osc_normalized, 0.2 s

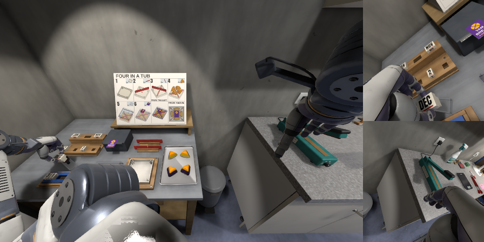R 449 43 331, 0 0 -100, 100 0 0, 96, tips 15 -12 123, 21 106 124, 4 106 125, -13 107 122, -28 104 102. L -60 677 108, -1 1 -100, -64 -77 0, 12, tips 16 -28 124, 16 -63 125, 6 -45 63, -10 -42 56, -22 -42 51. Base. Camera 109 64 550, 55 59 -60, 73 -68 0

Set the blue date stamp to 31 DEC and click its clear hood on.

[0.000, 0.000, 0.000, 0.000, 0.000, 0.000, -1.00, 0.000, 0.000, 0.000, 0.000, 0.000, 0.000, 0.000, 0.000, 0.000, 0.000, 0.000, 0.000, 0.000, 0.000, 0.000, -0.119, -0.152, -0.118, 0.002, -0.004, -0.046, 1.00, 0.000, 0.000, 0.000, 0.000, 0.000, 0.000, 0.000, 0.000, 0.000, 0.000, 0.000, 0.000, 0.000, 0.000, 0.000, 0.000, 0.000, 0.000]
